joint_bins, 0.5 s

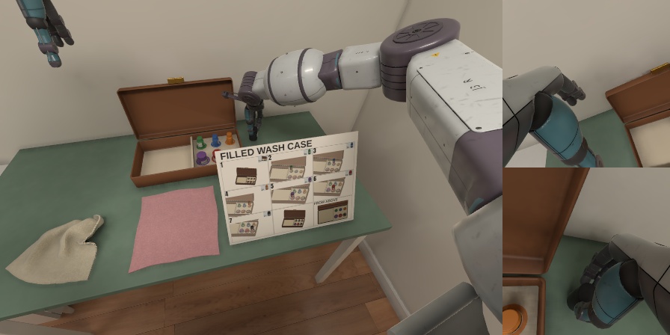R joints 113 39 -117 75 65 -60 89, 883 -336 68, -10 9 -99, 76 -64 -13, 30, tips 22 33 153, 30 84 155, 5 83 155. L joints 96 27 -38 89 43 -104 34, 851 171 475, 0 0 -100, -100 0 0, 119, tips 22 14 152, 30 -130 154, 6 -130 154. Torso joints 489. Base. Head -23 48. Camera 183 -31 653, 62 -26 -74, -39 -92 0

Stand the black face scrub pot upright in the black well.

150 137 129 158 132 117 116 33 128 128 128 128 128 128 128 128 128 128 128 128 127 128 128 128 255 128 128 128 128 128 128 128 128 128 128 128 128 128 128 128
